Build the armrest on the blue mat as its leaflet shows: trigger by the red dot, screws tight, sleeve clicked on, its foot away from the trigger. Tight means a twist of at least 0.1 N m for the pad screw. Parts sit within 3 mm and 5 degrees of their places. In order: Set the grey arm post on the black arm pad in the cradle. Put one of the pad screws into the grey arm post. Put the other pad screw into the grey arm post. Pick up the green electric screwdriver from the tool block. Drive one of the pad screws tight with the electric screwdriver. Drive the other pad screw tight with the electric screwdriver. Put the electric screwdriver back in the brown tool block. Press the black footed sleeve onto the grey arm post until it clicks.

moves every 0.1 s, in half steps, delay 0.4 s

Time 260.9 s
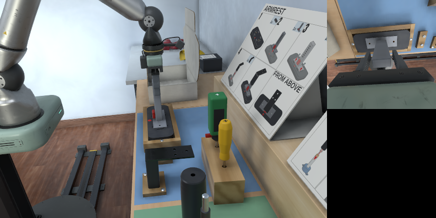C526 R485587451499600500508500400058e406484458

R493492441500510490500
R491528428499512487500
R491554428499514487500
R490568434499514487500
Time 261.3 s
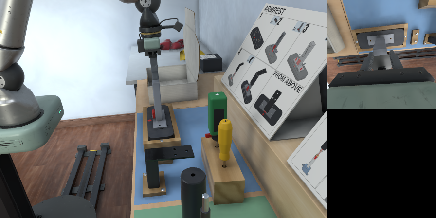C526 R485573448502600500505499400022e398481456

R494576437497514485500
R494574435497514485500
R495570431499514485500
R496566427499514485500
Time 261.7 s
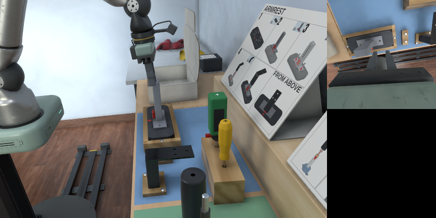C526 R482580433512599498495499400022e398480452

R496566425497514485500
R499568432497512485500
R499572449499512487500
R500574465500510492500
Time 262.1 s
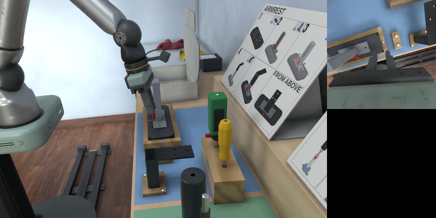C526 R481596418522597496484499401022e403484446

R500560484499504494500
R499540496
R500520500
hold
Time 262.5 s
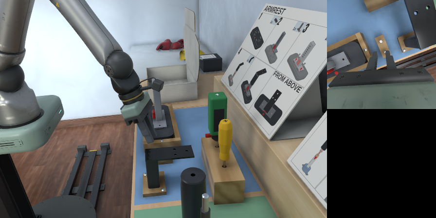C526 R481612404531595492474500403022e410490435

hold
hold
R500500502500502500478
hold
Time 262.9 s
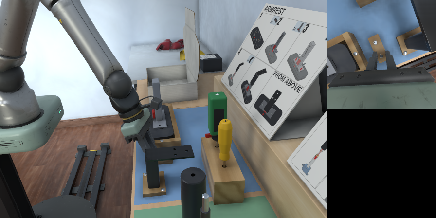C526 R481620403533594491474500404022e412493432

hold
hold
R500498500
R500486500
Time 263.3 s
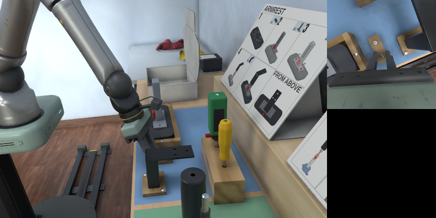C526 R481620403533594491473500404010e413493432

R500474502
R493466521500502500500
R486462544500508500500
R480462569500516502500
R476468587500520502500
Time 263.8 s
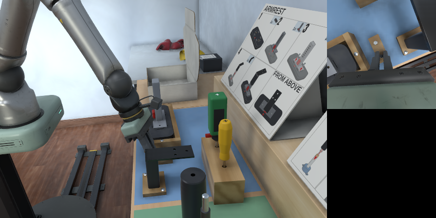C526 R481618403533594491473500404009e411491434

R476478597500522500500
R477488602500522500500
R479498602500522502500
R481502604500524502500
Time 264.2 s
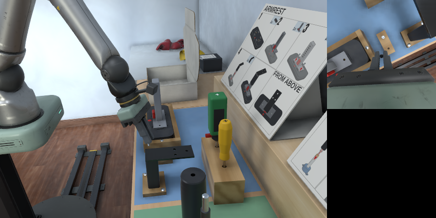C526 R477610415532594488465500406009e405485450

R487504606500524500500e480512610
R493504605500522500500
R508502594500520500500
R526500577500518500500
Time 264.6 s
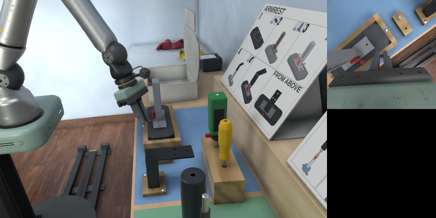C526 R473607437529594483449500414009e401483472

R547496547500516500500
R562494518500512500500
R553504502500508500500
R533514501
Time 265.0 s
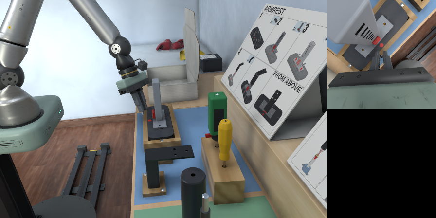C526 R473608459526594478435500424009e398488492

R512512501
hold
R500500500
hold
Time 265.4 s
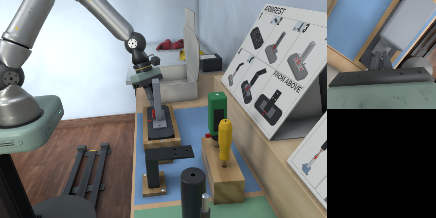C526 R484608463523594475429499430009e405495497

hold
R500502500502500498500
R500506500504500499500
R498510500
